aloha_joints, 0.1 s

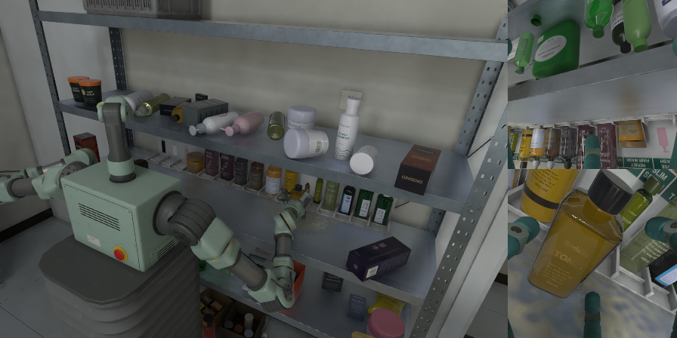R joints 19 36 -14 106 23 -41 127, 654 -326 1050, 98 8 -16, 9 -100 2, 102, tips 0 -59 146, 51 30 146, -51 30 146. L joints -47 66 50 138 102 -83 -34, 326 395 1026, 46 -25 -85, 2 96 -27, 142, tips 0 82 147, 71 -41 147, -71 -41 147. Torso joints 452. Base. Camera -492 -634 1766, 81 38 -44, 45 -89 5
[-0.826, 1.157, 0.869, 2.417, 1.783, -1.448, -0.592, 1.00, 0.000, 0.082, 0.147, 0.071, -0.041, 0.147, -0.071, -0.041, 0.147, 0.331, 0.635, -0.242, 1.843, 0.401, -0.718, 2.220, 0.72, 0.000, -0.059, 0.146, 0.051, 0.030, 0.146, -0.051, 0.030, 0.146, 0.452, 0.000, 0.000, 0.000]

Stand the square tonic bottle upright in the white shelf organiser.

[-0.826, 1.157, 0.869, 2.418, 1.783, -1.448, -0.591, 1.00, 0.000, 0.082, 0.147, 0.071, -0.041, 0.147, -0.071, -0.041, 0.147, 0.206, 0.787, -0.211, 2.013, 0.423, -0.729, 2.179, 0.72, 0.000, -0.059, 0.146, 0.051, 0.030, 0.146, -0.051, 0.029, 0.146, 0.452, 0.000, 0.000, 0.000]
